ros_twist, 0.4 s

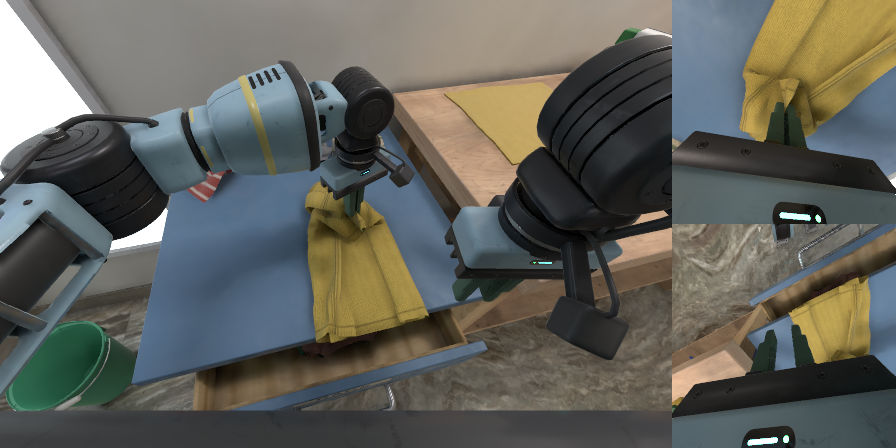R 335 -163 281, 0 0 -100, 1 100 0, 22. L 546 -33 186, -1 0 -100, -57 82 0, 3. Base. Head 0 52. Camera 207 0 569, 62 0 -79, 0 -100 0

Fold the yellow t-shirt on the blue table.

right_twist: {linear: {x: 0.000, y: 0.000, z: 0.000}, angular: {x: 0.00, y: 0.00, z: 0.00}}
right_gripper: {position: 0.022}
left_twist: {linear: {x: 0.015, y: 0.014, z: 0.052}, angular: {x: 0.00, y: 0.00, z: -0.21}}
left_gripper: {position: 0.000}
cmd_vel: {linear: {x: 0.000, y: 0.000}, angular: {z: 0.000}}
head: {pan: 0.00, tilt: 0.00}
